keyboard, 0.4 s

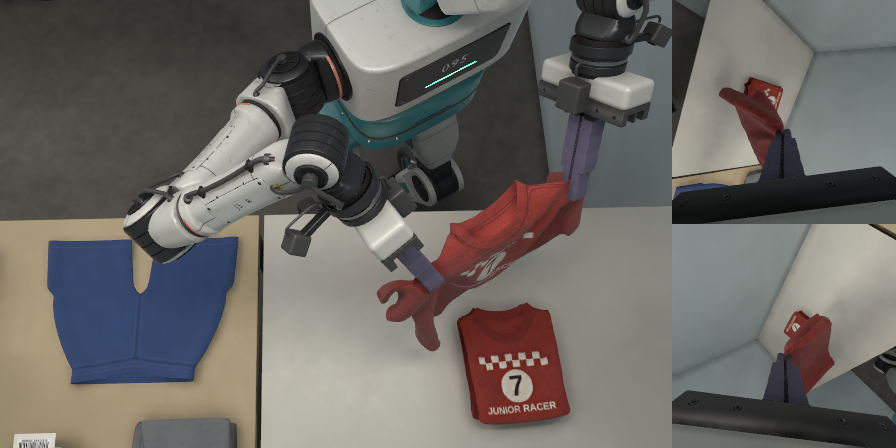R 115 768 165, 54 77 -33, -34 56 75, 3. L 315 768 286, 4 77 -63, 50 -56 -66, 3. Base. Camera 1246, -1 96 29, 100 1 0

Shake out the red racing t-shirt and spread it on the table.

R> x2 L> a1 x2 B -6 0 3.3
